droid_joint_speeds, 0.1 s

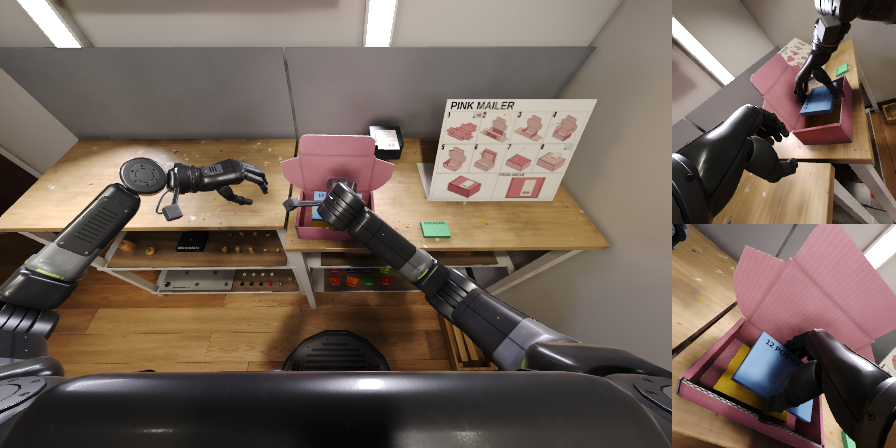R joints 36 7 -52 107 -7 -93 52, 482 4 86, 20 0 -98, 98 -2 20, 85, tips 15 -4 125, 21 97 127, 4 95 125, -13 95 122, -28 95 107. L joints 30 57 -28 103 102 -51 -44, 472 212 142, 20 -37 -91, -45 79 -42, 36, tips 15 -21 124, 21 -72 125, 4 -72 125, -12 -73 122, -27 -75 109. Torso joints 307. Base. Head 0 54. Camera 79 2 586, 56 0 -83, 0 -100 0

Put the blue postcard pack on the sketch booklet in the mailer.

[-0.10, -0.02, 0.01, -0.27, 0.04, 0.20, 0.03, 0.27, 0.000, 0.000, 0.000, 0.000, 0.000, 0.000, 0.000, 0.000, 0.000, 0.000, 0.000, 0.000, 0.000, 0.000, 0.000, 0.00, 0.00, 0.00, 0.00, 0.00, 0.00, 0.00, 0.62, 0.000, 0.000, 0.000, 0.000, 0.000, 0.000, 0.000, 0.000, 0.000, 0.000, 0.000, 0.000, 0.000, 0.000, 0.000, 0.000, 0.000, 0.000, 0.00, 0.00, 0.00]
